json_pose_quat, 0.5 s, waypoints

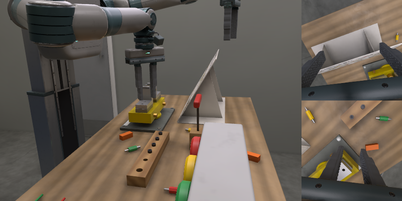R 489 -127 155, 0 1 -100, -60 -80 0, 39. L 706 218 339, 0 0 -100, 0 -100 0, 128. Base. Camera 915 -899 387, -45 85 -27, 89 46 -4
{"right": {"position": [0.489, -0.127, 0.155], "rotation": [0.003, -0.948, 0.319, 0.003], "gripper": 0.039}, "left": {"position": [0.706, 0.218, 0.339], "rotation": [0.000, -1.000, 0.000, 0.001], "gripper": 0.128}, "base": [0.000, 0.000, 0.000]}

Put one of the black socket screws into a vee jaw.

{"right": {"position": [0.556, -0.164, 0.074], "rotation": [0.000, -1.000, -0.023, 0.000]}, "left": {"rotation": [0.001, -1.000, 0.000, 0.001]}}
